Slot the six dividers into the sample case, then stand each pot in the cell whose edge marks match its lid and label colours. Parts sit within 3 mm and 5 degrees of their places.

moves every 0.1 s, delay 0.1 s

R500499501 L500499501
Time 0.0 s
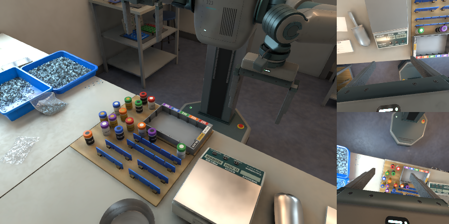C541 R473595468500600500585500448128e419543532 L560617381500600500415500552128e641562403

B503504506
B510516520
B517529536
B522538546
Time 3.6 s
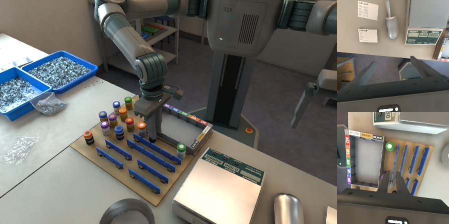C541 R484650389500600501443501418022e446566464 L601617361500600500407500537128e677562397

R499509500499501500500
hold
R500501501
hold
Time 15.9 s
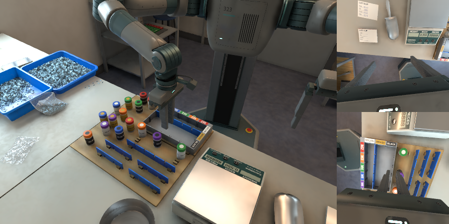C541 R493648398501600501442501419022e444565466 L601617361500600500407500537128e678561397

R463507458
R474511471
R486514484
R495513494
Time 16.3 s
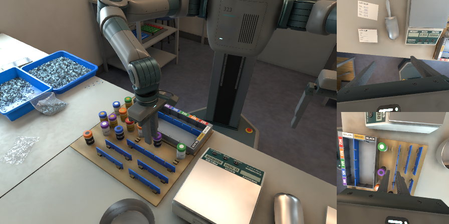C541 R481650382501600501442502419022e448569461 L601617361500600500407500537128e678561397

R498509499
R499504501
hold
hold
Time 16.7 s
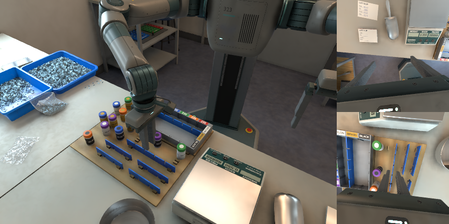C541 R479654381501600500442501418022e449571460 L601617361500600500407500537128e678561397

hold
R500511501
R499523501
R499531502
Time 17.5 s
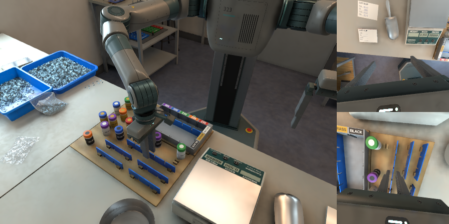C541 R479666381500600500442501419022e449577459 L601617361500600500407500537128e678562397

R500506502
hold
hold
hold
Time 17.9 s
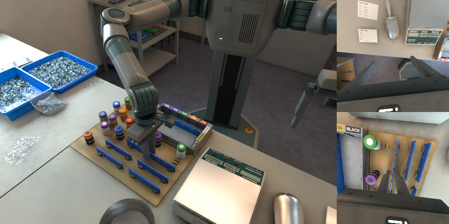C541 R479669381500600500442500419022e449579458 L601617361500600500407500537128e678561397

R500499501499500500478
hold
hold
hold
hold
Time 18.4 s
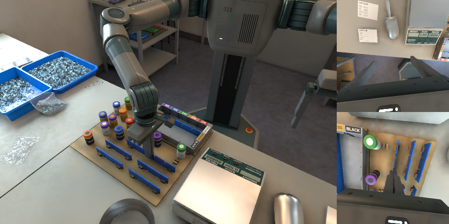C541 R479669381500600499442500418002e449579459 L601617361500600500407500537128e678561397

hold
R500483501
R501467503
R507450512
R515446525e493467510
R526455541e488468517
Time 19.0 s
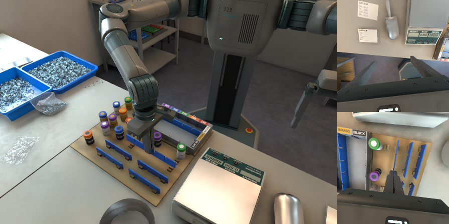C541 R480660382500600499442499419002e448574460 L601617361500600500407500537128e678561397

R534471554501500500500e486474520
R539490562
R538503562
R530515550
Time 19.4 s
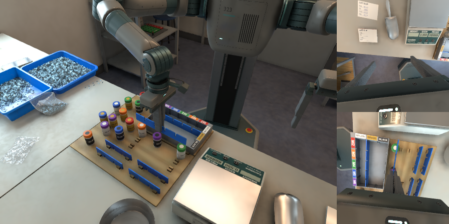C541 R490648397499600498442498419002e443564468 L601617361500600500407500537128e678562397

R520522534
R511523518
R505519508
R502511503
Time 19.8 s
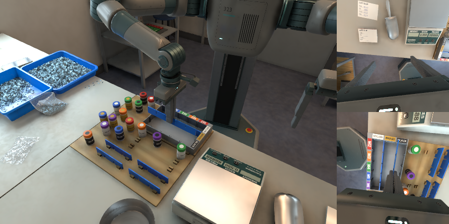C541 R498654411500600499442499419002e440566470 L601617361500600500407500537128e678562397

R500507502
hold
hold
hold
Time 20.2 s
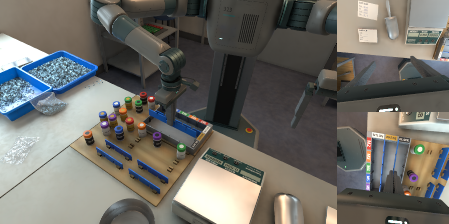C541 R499658411500600500442500419002e440568470 L601617361500600500407500537128e677562397

hold
R500500501500500501500
R500502501501500502500
R500504502
R500505501
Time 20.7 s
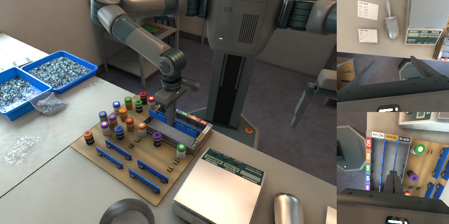C541 R499658411499600500442500419002e441568469 L601617361500600500407500537128e678562397

R500504501
R501502500
R501501500
R501502500
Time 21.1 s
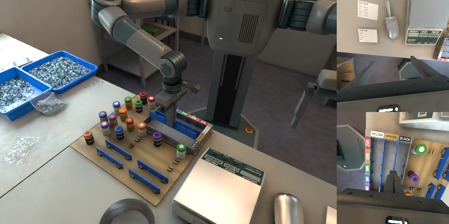C541 R499660411498600501442500418002e441569468 L601617361500600500407500537128e678562397

R500504501499500499500
R499505501
R499506502
R500506501499500499500
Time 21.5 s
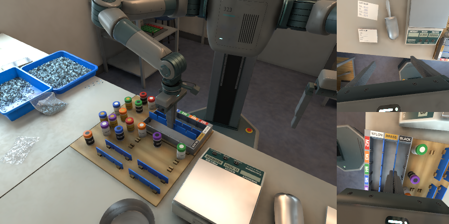C541 R499661411499600500442500418002e441570468 L601617361500600500407500537128e678562397

R500506501
R500506501
R500506502
R500506501e502503497
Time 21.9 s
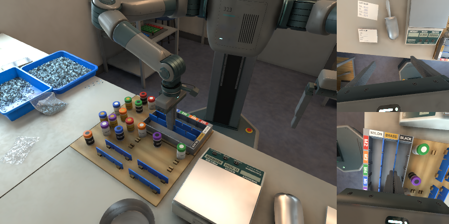C541 R499664411500600500442500418002e440572469 L601617361500600500407500537128e678562397

R500506501e502503497
R500507501e502504497
R500507501e502505497
R499506501
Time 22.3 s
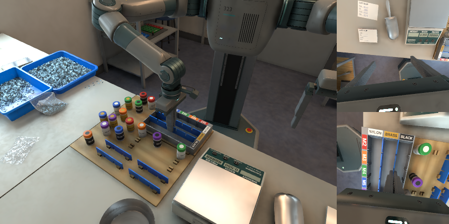C541 R499666411500600500442500418002e441572468 L601617361500600500407500537128e678561397

hold
R500501501500500500520
R500500501
hold
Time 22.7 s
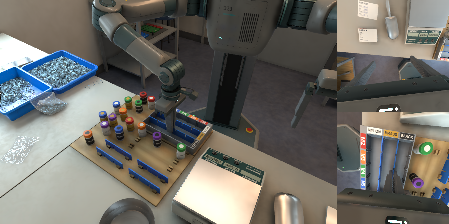C541 R499668411500600500442500418019e441573468 L601617361500600500407500537128e678561397

hold
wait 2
R500485501
R500471500
R498454494
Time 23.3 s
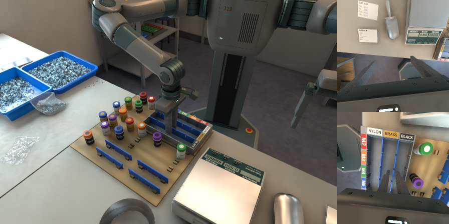C541 R499666411500600500442500418022e441573468 L601617361500600500407500537128e678561397

R495447485
R489453468
R484466453e518488483
R480483441e525498474
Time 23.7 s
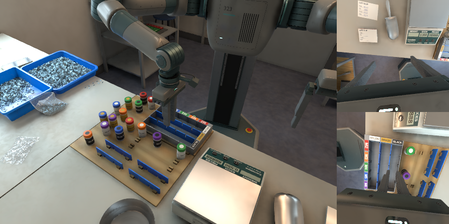C541 R496649404500600499442500418022e441565469 L601617361500600500407500537128e678561397

R478493436
R477500434
R477503435
R479507439499501501500
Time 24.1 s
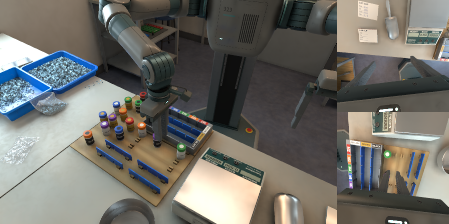C541 R489647382501600501442501418022e450566459 L601617361500600500407500537128e678561397

R481510446
R487514463
R492516480
R496514493
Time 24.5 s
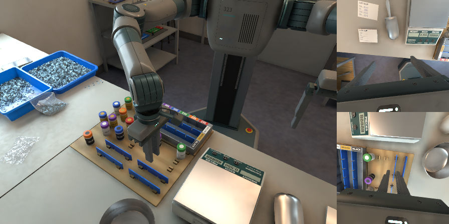C541 R483651365501600501441501419022e463572448 L601617361500600500407500537128e678561397

R498509499
R499505501
hold
hold
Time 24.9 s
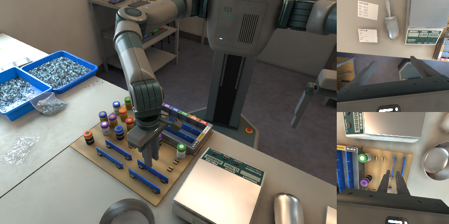C541 R483654364500600500441500419022e465575447 L601617361500600500407500537128e678561397

hold
hold
R499510502
R499522502
R499531502
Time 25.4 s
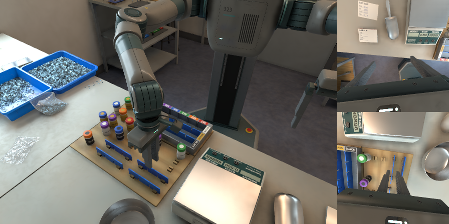C541 R483656363500600500441500419022e465575447 L601617361500600500407500537128e678561397

R499531501
R500525501
R500518502
R500511502
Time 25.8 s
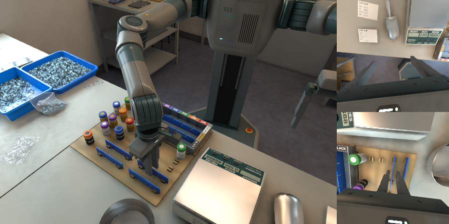C541 R482666363500600500441500419022e465581446 L601617361500600500407500537128e678561397

hold
R499502501
hold
R500500501500499500478
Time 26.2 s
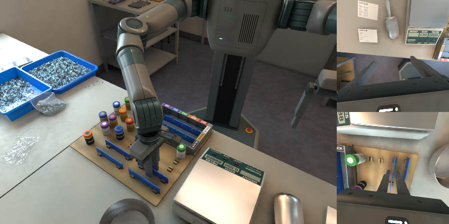C541 R482668364500600500441500419022e466583446 L601617361500600500407500537128e678561397

hold
hold
hold
hold
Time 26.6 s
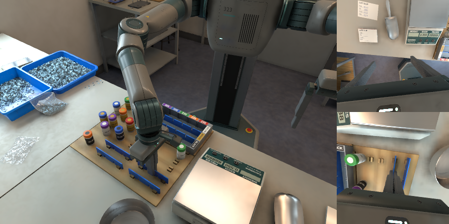C541 R482669364500600500442500418002e466583446 L601617361500600500407500537128e678561397

hold
R500483501
R501467503499502500500
R507451511499511500500
R515447522500522499500e487462511
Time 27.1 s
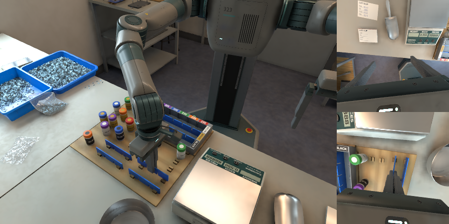C541 R483662364499600499441499419002e465581446 L601617361500600500407500537128e678561397

R523457532500534499500e486459513
R529473539501542499500e486464516
R532488544501547499500
R533496545501550499500
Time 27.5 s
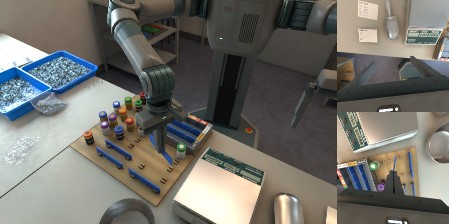C541 R491649374499600499414499449002e459567452 L601617361500600500407500537128e678561397

R534500546501552499500
R535502546501552499500
R536503547501552499500
R538505549501551499500e501484504
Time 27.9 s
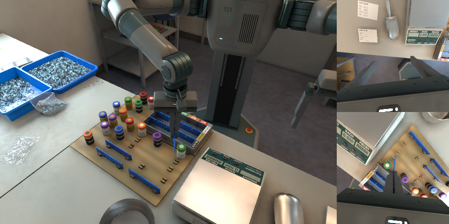C541 R503649389499600499400500507002e455559456 L601617361500600500407500537128e678561397

R537508549501546499500e504484502
R529514540501533499500e505493498
R520518527501520499500
R510518514
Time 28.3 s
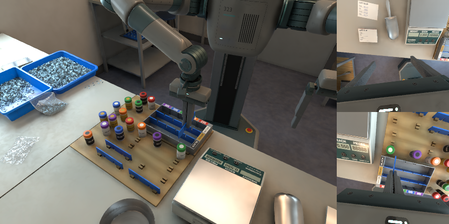C541 R514652404500600499416500554002e456554458 L601617361500600500407500537128e678561397

R504514506
R500509503500501500500
R500505502
hold
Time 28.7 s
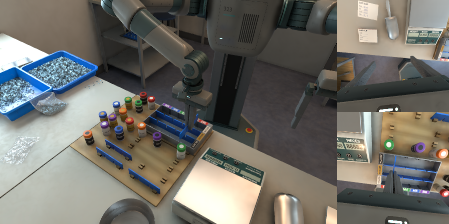C541 R516657406500600500419500558002e456556457 L601617361500600500407500537128e677561397

hold
hold
hold
R500502501501500499500
R500504502503500498500
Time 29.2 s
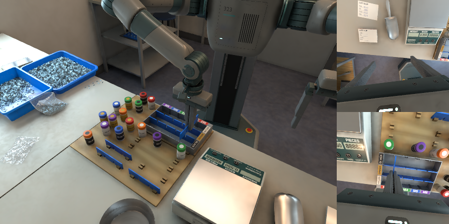C541 R516658406500600500419500558002e456556456 L601617361500600500407500537128e678561397

R500505502
R500504502
R499502500
R499501500
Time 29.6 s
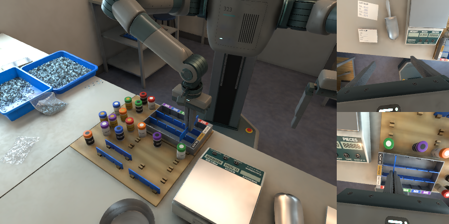C541 R516660406502600503419500558002e456558456 L601617361500600500407500537128e678561397

R499502500499500500500
R499503501498500501500
R499505501497500501500
R500505501497500502500
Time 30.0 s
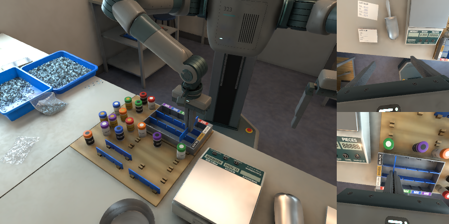C541 R516661406501600502419500558002e456559456 L601617361500600500407500537128e678561397

R500506501
R500506501
R500507501
R499506501
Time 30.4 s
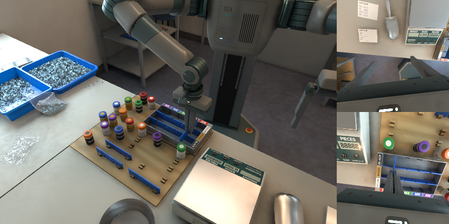C541 R516663406500600500419500558002e457559455 L601617361500600500407500537128e678561397

R499506501
R499506501
R500507501
R500507501
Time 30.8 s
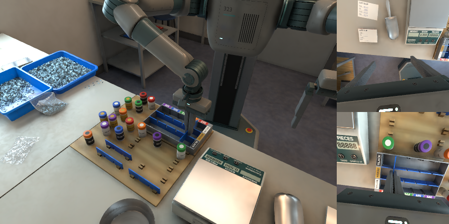C541 R516665406500600500419500558002e457561455 L601617361500600500407500537128e678561397

R500506501
R500504501
R500502501500500500520
hold
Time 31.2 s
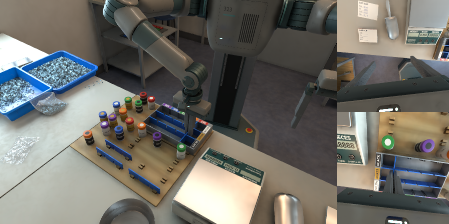C541 R516668406500600500419500558002e457562454 L601617361500600500407500537128e678561397

hold
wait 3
R499485502
R499470501
R495455495500496500500
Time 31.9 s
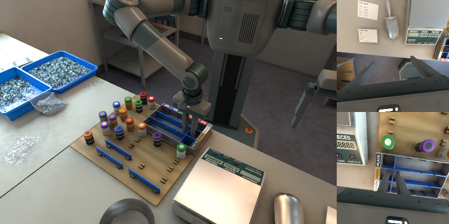C541 R516667406500600500419500558022e457562454 L601617361500600500407500537128e678561397

R489451488500491500500
R478459473500479500500
R468472460500467500500
R462485452500458500500e497526495
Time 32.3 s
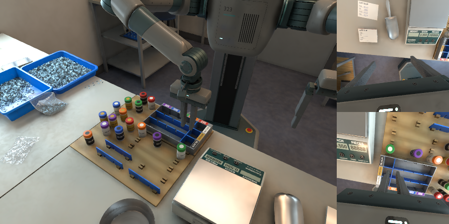C541 R513652402500600500413500549022e455555458 L601617361500600500407500537128e678561397

R460492451500454500500e498540491
R461497453500452500500e502541489
R462499455500451500500e510530486
R463500455499451500500
